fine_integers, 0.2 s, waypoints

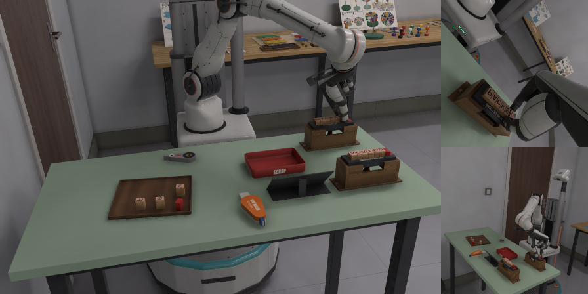R 395 421 101, -1 35 -94, -100 -7 -2, 7, tips 22 46 177, 22 83 178, 9 64 89, -14 61 79, -31 60 72. Camera 1561 -76 610, -89 8 -45, 11 99 -5
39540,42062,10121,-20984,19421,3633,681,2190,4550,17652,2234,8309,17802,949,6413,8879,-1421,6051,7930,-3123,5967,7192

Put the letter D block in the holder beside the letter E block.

39598,41894,10058,-20784,19225,3872,0,2191,4650,17602,2233,8217,17755,942,6409,8859,-1441,6085,7901,-3063,5964,7183
